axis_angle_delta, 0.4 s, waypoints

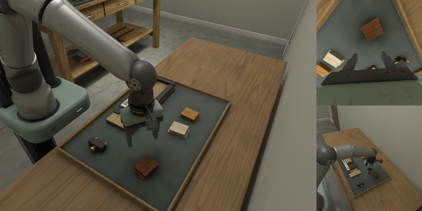R 557 22 65, 0 0 -100, -56 -83 0, 73. Camera 815 -337 578, -38 66 -65, 85 52 3

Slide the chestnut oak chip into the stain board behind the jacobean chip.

position: 4.7 -5.0 -0.4; rotation: 0.00 0.00 1.00 21.9
